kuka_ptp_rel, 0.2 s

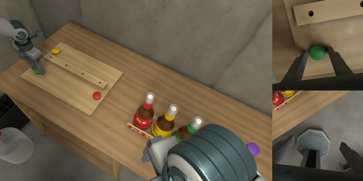R joints 104 18 -80 117 -71 96 -79, 442 -4 386, 0 0 -100, 0 -100 0, 128. L joints 71 113 -117 97 93 -45 20, 153 756 23, 0 0 -100, 63 -78 0, 58. Torso joints 794. Base. Camera 334 -6 848, 28 48 -83, 92 -37 10

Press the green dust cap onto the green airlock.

; hold
